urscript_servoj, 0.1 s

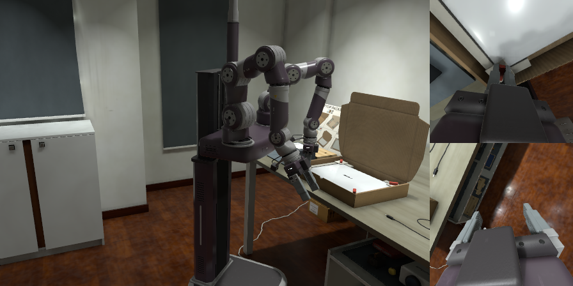R joints 16 -7 62 120 -12 -30 1, 369 -252 159, 56 -5 -83, -8 -100 1, 93. L joints 34 33 33 128 1 -14 -30, 235 309 61, -1 0 -100, 10 -100 0, 12. Torso joints 718. Base. Camera 596 -1422 662, -44 85 -27, 89 46 1
servoj([0.2788, -0.1145, 1.0795, 2.0894, -0.2178, -0.5156, 0.0192]) # right
rq_move(2) # right
servoj([0.5972, 0.5753, 0.5842, 2.2271, 0.0237, -0.2361, -0.5215]) # left
rq_move(222) # left
set_torso([0.718])
set_base([0.000, 0.000, 0.0000])

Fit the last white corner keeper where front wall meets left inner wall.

servoj([0.2759, -0.1143, 1.0793, 2.0884, -0.2139, -0.5140, 0.0182]) # right
servoj([0.5999, 0.6011, 0.5961, 2.2059, 0.0207, -0.2527, -0.5213]) # left
rq_move(232) # left
set_base([0.000, 0.000, -0.0001])
